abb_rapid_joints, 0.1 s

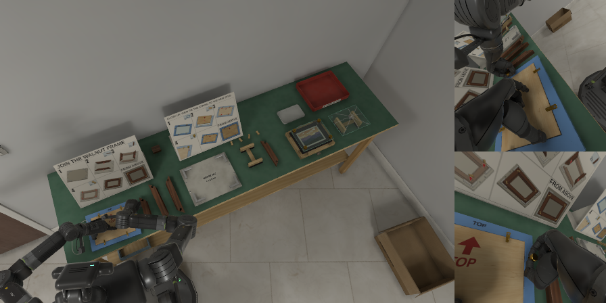R joints 32 29 -61 109 6 -96 83, 428 -136 12, 0 0 -100, 90 -44 0, 0, tips 16 36 107, 19 54 107, 6 45 63, -10 43 56, -22 42 51. L joints 57 37 -84 102 77 -48 -27, 368 31 25, 0 0 -100, -6 100 0, 68, tips 16 10 123, 15 -102 125, 6 -44 74, -10 -40 66, -21 -39 60. Torso joints 390. Base. Camera -244 -359 1709, 41 -21 -89, -43 -90 1
T_ROB_R: MoveAbsJ [32.5,28.9,-60.6,108.5,5.6,-95.8,83.5], vmax, fine, tool0;
T_ROB_R: g_MoveTo 0.0;
T_ROB_R: Set_thumb [16.5,36.0,107.2];
T_ROB_R: Set_index [19.0,53.8,107.2];
T_ROB_R: Set_middle [6.4,44.8,62.8];
T_ROB_R: Set_ring [-9.8,43.2,56.1];
T_ROB_R: Set_little [-21.8,41.5,50.9];
T_ROB_L: MoveAbsJ [57.0,36.5,-84.5,102.2,77.2,-47.6,-27.4], vmax, fine, tool0;
T_ROB_L: g_MoveTo 67.9;
T_ROB_L: Set_thumb [15.6,10.0,122.6];
T_ROB_L: Set_index [15.4,-102.4,124.6];
T_ROB_L: Set_middle [6.1,-43.5,74.4];
T_ROB_L: Set_ring [-9.9,-40.0,66.4];
T_ROB_L: Set_little [-21.3,-38.6,59.7];
Set_torso [390.3];
Set_base [0.0,0.0,0.0];

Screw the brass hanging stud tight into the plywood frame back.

T_ROB_R: MoveAbsJ [32.4,25.5,-59.7,106.5,3.4,-102.6,90.1], vmax, fine, tool0;
T_ROB_R: Set_thumb [20.5,56.0,93.0];
T_ROB_R: Set_index [22.5,37.9,98.0];
T_ROB_R: Set_ring [-10.0,42.7,55.7];
T_ROB_R: Set_little [-21.1,40.6,51.5];
T_ROB_L: MoveAbsJ [56.1,36.2,-85.4,101.0,75.5,-47.4,-26.6], vmax, fine, tool0;
T_ROB_L: g_MoveTo 52.9;
T_ROB_L: Set_thumb [18.6,8.5,122.9];
T_ROB_L: Set_index [14.1,-91.3,126.5];
T_ROB_L: Set_middle [6.6,-43.8,74.5];
T_ROB_L: Set_ring [-10.1,-40.2,66.5];
T_ROB_L: Set_little [-20.9,-38.5,59.7];
